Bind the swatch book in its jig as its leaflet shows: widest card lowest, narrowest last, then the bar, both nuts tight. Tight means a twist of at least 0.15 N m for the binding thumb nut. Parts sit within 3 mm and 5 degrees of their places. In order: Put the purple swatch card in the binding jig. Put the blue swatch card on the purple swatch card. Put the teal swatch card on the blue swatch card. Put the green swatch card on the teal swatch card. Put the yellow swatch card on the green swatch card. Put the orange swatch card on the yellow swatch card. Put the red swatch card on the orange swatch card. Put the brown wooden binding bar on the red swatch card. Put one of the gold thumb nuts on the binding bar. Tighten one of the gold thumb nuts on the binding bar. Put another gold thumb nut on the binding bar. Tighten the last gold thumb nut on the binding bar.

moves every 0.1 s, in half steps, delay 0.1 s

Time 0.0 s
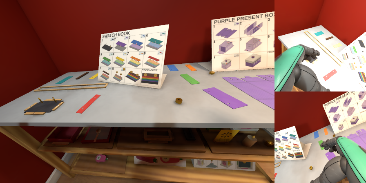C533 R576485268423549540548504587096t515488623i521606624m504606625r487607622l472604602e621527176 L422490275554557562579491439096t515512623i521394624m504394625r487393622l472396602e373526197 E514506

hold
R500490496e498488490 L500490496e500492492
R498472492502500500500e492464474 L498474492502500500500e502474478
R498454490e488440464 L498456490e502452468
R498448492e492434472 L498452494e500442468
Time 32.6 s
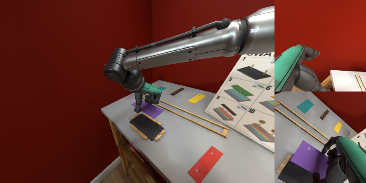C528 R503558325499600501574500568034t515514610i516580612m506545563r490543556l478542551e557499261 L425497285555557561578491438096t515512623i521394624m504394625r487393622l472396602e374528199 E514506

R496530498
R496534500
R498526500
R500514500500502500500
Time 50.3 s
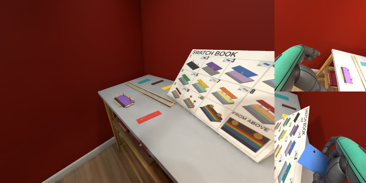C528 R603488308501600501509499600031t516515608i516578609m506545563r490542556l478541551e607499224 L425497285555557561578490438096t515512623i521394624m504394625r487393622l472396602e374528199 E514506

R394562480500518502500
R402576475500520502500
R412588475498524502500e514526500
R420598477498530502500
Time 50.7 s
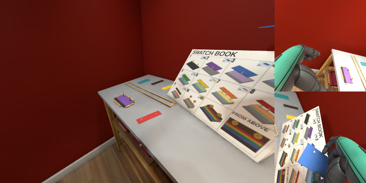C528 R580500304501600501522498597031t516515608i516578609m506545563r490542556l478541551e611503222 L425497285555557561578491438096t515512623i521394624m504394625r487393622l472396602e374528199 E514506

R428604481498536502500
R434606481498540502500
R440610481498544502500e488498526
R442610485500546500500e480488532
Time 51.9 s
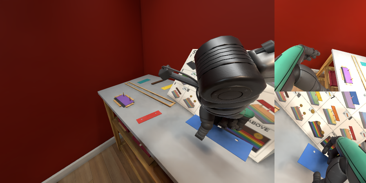C528 R544557293501600500584499555031t516515608i516578609m506545563r490542556l478541551e598502241 L424497285555557561578491438096t515512623i521394624m504394625r487393622l472396602e374528199 E514506

hold
R500498500
hold
hold
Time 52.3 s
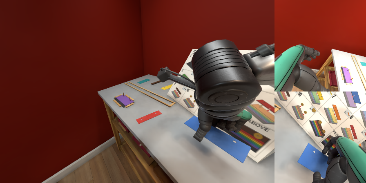C528 R543558293501600500584500555031t516515608i516578609m506545563r490542556l478541551e598501241 L425497285555557561578491438096t515512623i521394624m504394625r487393622l472396602e374528199 E514506

hold
R500498498
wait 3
B501501500
B505505501
B510512502
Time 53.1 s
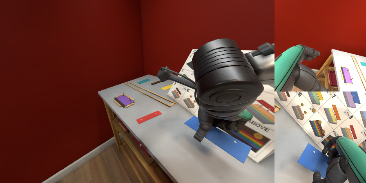C528 R543558293500600500584500555031t516515608i516578609m506545563r490542556l478541551e598501241 L425497285555557561578491438096t515512623i521394624m504394625r487393622l472396602e374528199 E514506

B516519503
B521524504
B526529505
B530534506
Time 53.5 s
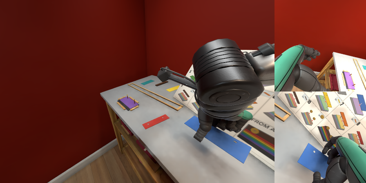C528 R543558293501600500583500555031t516515608i516578609m506545563r490542556l478541551e599501239 L425497285555557561578491438096t515512623i521394624m504394625r487393622l472396602e375528198 E514506

B534539506
B537543507
B540546507
Rt499507498r500501500l500501499 B542548508
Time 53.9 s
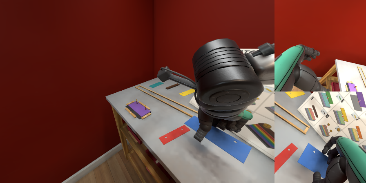C528 R543558293500600500583500555031t516515608i516578609m506545563r490542556l478541551e600501238 L425497285555557561578491438096t515512623i521394624m504394625r487393622l472396602e376528197 E514506

B543549508
B543550508
B542549508
B541547508
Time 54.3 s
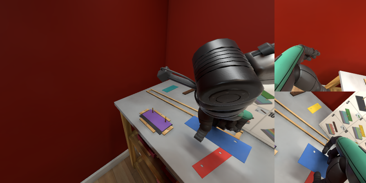C528 R543558293501600500583500555031t515516608i516579609m506545563r490543556l478542551e600501238 L425497285555557561578491438096t515512623i521394624m504394625r487393622l472396602e376528196 E514506

B540545507
B537543507
B533539506
B530534506
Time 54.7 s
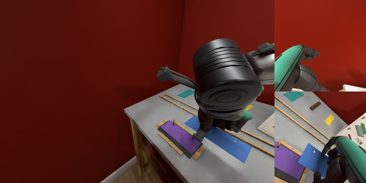C528 R543558293501600500583500555031t515516608i516579609m506545563r490543556l478542550e600501238 L425497285555557561578490438096t515512623i521394624m504394625r487393622l472396602e376528197 E514506

B526528505
B520523504
B515517502
B510511502
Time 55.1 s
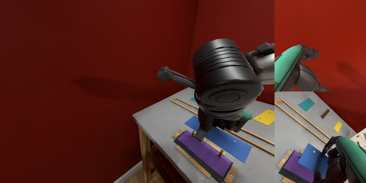C528 R543558293501600499583500555031t515516608i516579609m506545563r490543556l478542550e599501240 L424497285555557561578490438096t515512623i521394624m504394625r487393622l472396602e375528197 E514506

hold
hold
hold
hold
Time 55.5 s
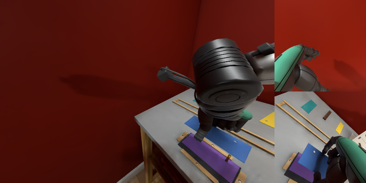C528 R543558293501600500583500555031t515516608i516579609m506545563r490543556l478542550e598501241 L425497285555557561578491438096t515512623i521394624m504394625r487393622l472396602e374528199 E514506

hold
R498524502
R500544502
R500548502
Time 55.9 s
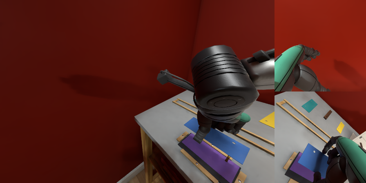C528 R543561293501600500583500555031t515516608i516579609m506545563r490543556l478542550e598502242 L425497285555557561578491438096t515512623i521394624m504394625r487393622l472396602e374528199 E514506

R500536502
R498520502
hold
hold
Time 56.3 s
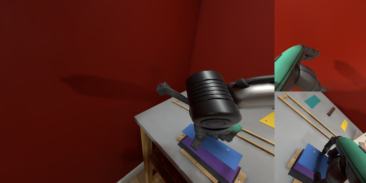C528 R543567293500600500583500555031t515516608i516579609m506545563r490543556l478542550e598505244 L424497285555557561578491438096t515512623i521394624m504394625r487393622l472396602e374528199 E514506

hold
R506504496
R510508492
R508510492
R504508496498500498500
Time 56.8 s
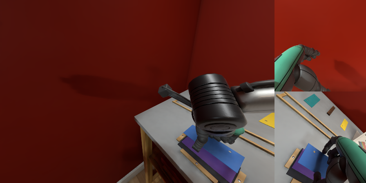C528 R544568292500600500583500555031t515516608i516579609m506545563r490543556l478542550e599505244 L425497285555557561578491438096t515512623i521394624m504394625r487393622l472396602e374528199 E514506

R502508498
R500508498
R500506498
R502504500
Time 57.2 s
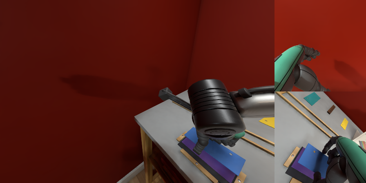C528 R544570292501600499584499555031t515516608i516579609m506545563r490543556l478542550e599506244 L425497285555557561578491438096t515512623i521394624m504394625r487393622l472396602e374528199 E514506

R500502502
R498502502
hold
R498500498
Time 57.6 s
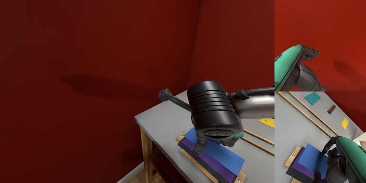C528 R544571292501600499584499555031t515516608i516579609m506545563r490543556l478542550e599506244 L425497285555557561578491438096t515512623i521394624m504394625r487393622l472396602e374528199 E514506

hold
R500502496
R502502498e498496498
R502502500e498494498
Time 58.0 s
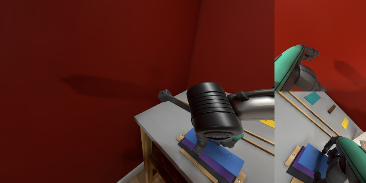C528 R544571292501600499584499555031t515516608i516579609m506545563r490543556l478542550e599506245 L425497285555557561578491438096t515512623i521394624m504394625r487393622l472396602e374528199 E514506

hold
R500500500
hold
hold
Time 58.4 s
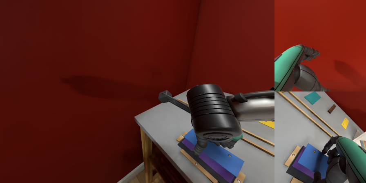C527 R544572292501600499584499555031t515516608i516579609m506545563r490543556l478542550e599506245 L425497285555557561578491438096t515512623i521394624m504394625r487393622l472396602e374529199 E514506

E498501
E481505
E452512
E419520
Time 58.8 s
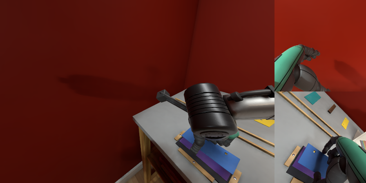C528 R542572294501600499582499558031t515516608i516579609m506545563r490543556l478542550e598506248 L423497283553557563580491441096t515512623i521394624m504394625r487393622l472396602e375528195 E511507

E396525
E393526
E411522
E444514
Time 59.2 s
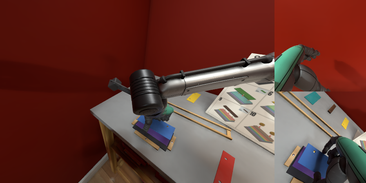C534 R513569305502600500554499584031t515516608i516579609m506545563r490543556l478542550e582503283 L406494250526557578596491475096t515512623i521394624m504394625r487393622l472396602e395526151 E488512

hold
hold
hold
hold
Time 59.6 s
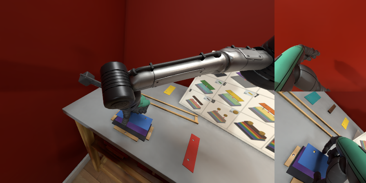C535 R502569307502600500543499590031t515516608i516579609m506545563r490543556l478542550e573503294 L403494238515557581599491488096t515512623i521394624m504394625r487393622l472396602e405526138 E480514

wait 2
R500502500500502500500
R502504500
R502504500
R502504502
R500504502
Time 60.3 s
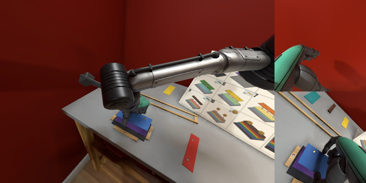C535 R502570307502600500543499590031t515516608i516579609m506545563r490543556l478542550e573503294 L403494238515557581599491488096t515512623i521394624m504394625r487393622l472396602e405526138 E480514

R498502502
R496502498
hold
R500502496
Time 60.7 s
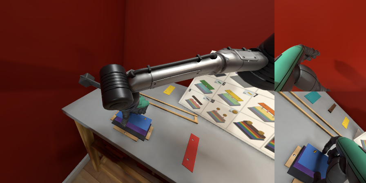C535 R501570307502600500543499590031t515516608i516579609m506545563r490543556l478542550e572504295 L403494238515557581599491488096t515512623i521394624m504394625r487393622l472396602e405526138 E480514

R502504496
R504506500
R504508502
R502512502
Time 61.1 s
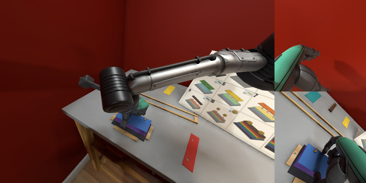C535 R502571306502600500543499590031t515516608i516579609m506545563r490543556l478542550e572504295 L403494238515557581599491488096t515512623i521394624m504394625r487393622l472396602e405526138 E480514

R500516500
R500516500
R500512500t501505499i501494498
R500502500t500502500i500498500
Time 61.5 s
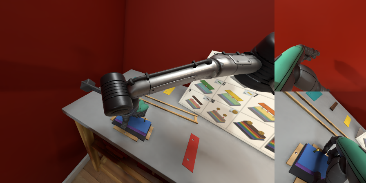C535 R502574307502600500543499590031t515516608i516579609m506545563r490543556l478542550e572505295 L403494238515557581599491488096t515512623i521394624m504394625r487393622l472396602e405526138 E480514

R500494498t500499501i500500501
R500488498t499498502i499502503
R500486500i499503504
R500478500t500497503i500503504m500499504r500498502l500499501
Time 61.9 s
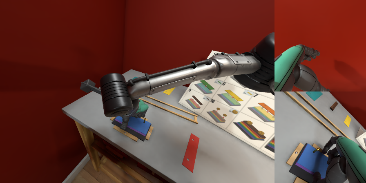C535 R502574306502600500543499590032t515515609i516579610m506545563r490543556l478542550e572505295 L403494238515557581599491488096t515512623i521394624m504394625r487393622l472396602e405526138 E480514

R500466504t500500499i500499499m500499511r500497510l501497509
R501448520500496502500i500498497m500500507r500498507l501498506e515482485
R504436542500486502500m500500506l501499504
R506444574500468500500i500500499m500500503r500500502l500500502
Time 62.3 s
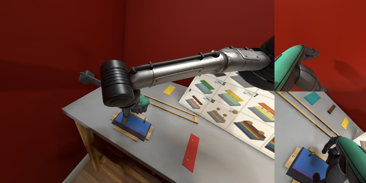C535 R502567308501600500543500591033t515514609i515580611m506543572r490540563l479539557e574503294 L403494238515557581599491488096t515512623i521394624m504394625r487393622l472396602e405526138 E480514

R509462602500450500500
R510480614500438502500m500500501r500500502e555530487
R510490612500434502500l501500501e553532487
R510494608502434502500e542534492
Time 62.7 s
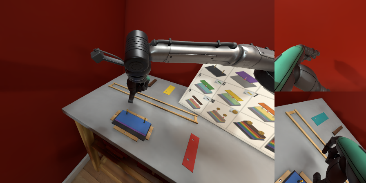C535 R502558327501600499512501599033t515514609i515580610m506543574r490540565l478539559e584505291 L403494238515557581599491488096t515512623i521394624m504394625r487393622l472396602e405526138 E480514

R511500606502434502500e530532496
R511504604502432502500
R511508604502432502500
R509514606502434504500
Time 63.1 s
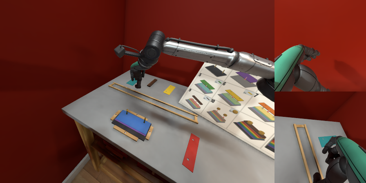C535 R503557349501600499464501593033t515514609i515580610m506543574r490540566l479539559e589512291 L403494238515557581599491488096t515512623i521394624m504394625r487393622l472396602e405526138 E480514

R510518608500434504500
R509522604500440502500
R507526596502446502500
R504532580502458502500
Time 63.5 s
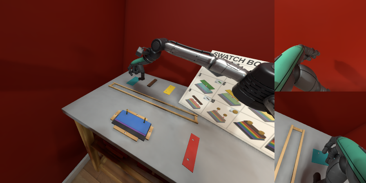C535 R504560372501600499426501567033t515514609i515580610m506543574r490540566l479539559e581520297 L403494238515557581599491488096t515512623i521394624m504394625r487393622l472396602e405525138 E480514

R503534560502470502500
R502528536502484500500
R501520520502494500500
hold
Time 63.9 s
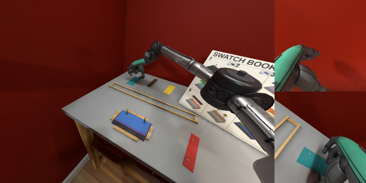C535 R504566385500600499412500548033t515514609i515580610m506543574r490540566l479539559e565527302 L403494238515557581599491488096t515512623i521394624m504394625r487393622l472396602e405525138 E480514

hold
R498500500
hold
hold
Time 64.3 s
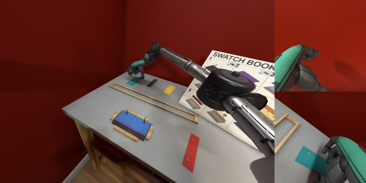C535 R504568386500600500412500547033t515514609i515580610m506543574r490540566l479539559e564528303 L403494238515557581599491488096t515512623i521394624m504394625r487393622l472396602e405525138 E480514

R494506502500498500500
R490512507
R488522509500498498500
R490526507
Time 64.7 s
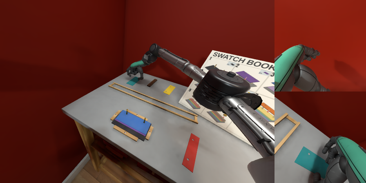C535 R502570387500600500411500547033t515514609i515580610m506543574r490540566l479539559e561528303 L403494238515557581599491488096t515512623i521394624m504394625r487393622l472396602e405525138 E480514

R494528502
R498522500
R500518500
R500514500t501503498i501497498
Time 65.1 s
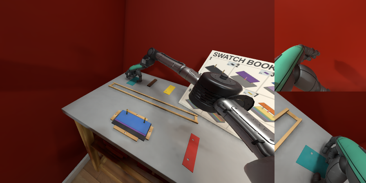C535 R501575388501600500411501546033t515514609i515580610m506543574r490540566l479539559e559531303 L403494238515557581599491488096t515512623i521394624m504394625r487393622l472396602e405525138 E480514

R500510500t501505498i501495498
R500510500
R502508500t501503499i501496499
Ri500499500
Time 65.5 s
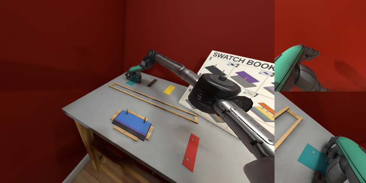C535 R501577388500600500411500546028t516517607i516577607m506543574r490540566l479539559e559532304 L403494238515557581599491488096t515512623i521394624m504394625r487393622l472396602e405526138 E480514

R502502500t500504499i500496499m500500498r500500499l500500499
R500496500t500506499i500494499m500500497r500500497l500500497
R500486500t500507499i501493499m500500497
R500476498m500500497r500500497e498482500
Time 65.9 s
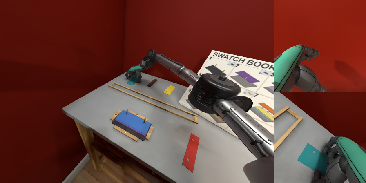C535 R501576388500600500411500546027t516518607i516577607m506543572r490540564l479539557e559532303 L403494238515557581599491488096t515512623i521394624m504394625r487393622l472396602e405525138 E480514

R500468498t500507498i501493498m500500497r500500497l501501498e498480500
R500470500m500500497l501501498e494484498
R500484500m500500497r500500497l501501498
Rm500500497r500501497l500500498
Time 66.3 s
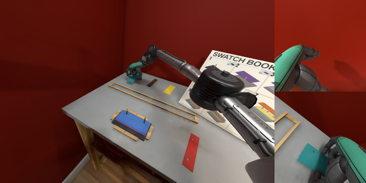C535 R501571388500600500411500546027t516518607i516577608m506544568r490540561l479540555e558529303 L403494238515557581599491488096t515512623i521394624m504394625r487393622l472396602e405525138 E480514

hold
R502498500m500500497r500501497l500500498
R502496498
R499486490
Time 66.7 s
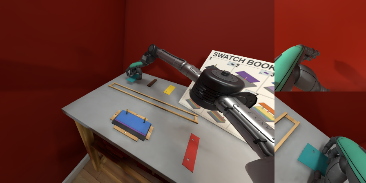C535 R501571388500600500411500546027t516518607i516577608m506544565r490541558l479540552e558528303 L403494238515557581599491488096t515512623i521394624m504394625r487393622l472396602e405525138 E480514

R499474478500504500500m500501498r500501499l500501499
R498464458500516500500
R499462440500528500500
R498464426500538502500i501492498r499501499
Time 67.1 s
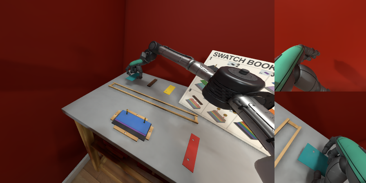C535 R501565381501600500415501553028t516518607i516577608m506545563r490542556l478541551e567525302 L403494238515557581599490488096t515512623i521394624m504394625r487393622l472396602e405525138 E480514

R495468410500548502500e580452462
R493474400498554502500e566450461
R493480398498558500500e548454461
R495484400498560500500
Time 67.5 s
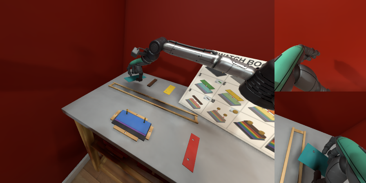C535 R502559363500600501439499579028t516518607i516577608m506545563r490543556l478541551e585516295 L403494238515557581599490488096t515512623i521394624m504394625r487393622l472396602e405525138 E480514

R495486402498560500500
R495492402498560498500
R493496402498562498500e486464493
R493500402498562498500e476462497
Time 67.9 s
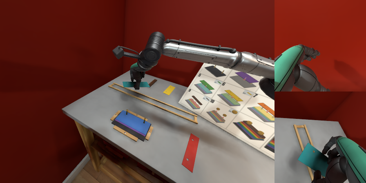C535 R502557342499600501478499598028t516518607i516577608m506545563r490543556l478541551e590510290 L403494238515557581599491488096t515512623i521394624m504394625r487393622l472396602e405526138 E480514

R495502400498560498500e464464502
R493506398498556498500e454466506
R495514402498552496500e450468509
R495518412498546496500e450476511
